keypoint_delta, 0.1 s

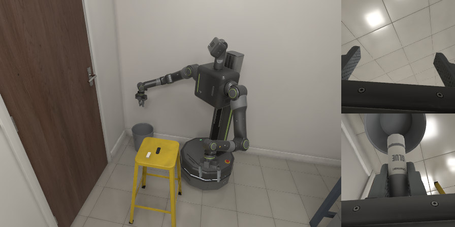R -248 1074 1840, 0 100 0, 92 0 -39, 24. L 286 1027 898, 6 91 -42, 80 -29 -52, 110. Camera 1660, 2 53 85, 100 -4 0

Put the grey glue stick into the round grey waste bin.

R500514499506500499495500503 L500515499501501501501500501
